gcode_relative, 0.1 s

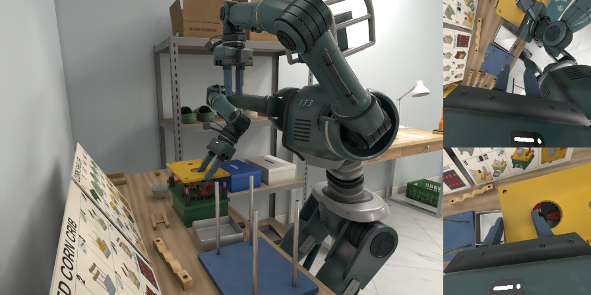R 415 -51 166, 60 15 -78, 26 -97 1, 58. L 331 30 431, 1 0 -100, -86 -50 -1, 30. Base. Camera 508 849 455, -16 -96 -22, -99 17 -2

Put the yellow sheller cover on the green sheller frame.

T1 G91 G1 X-0.4 Y0.2 Z-3.8 A0.0 B0.0 C0.0 S48.0
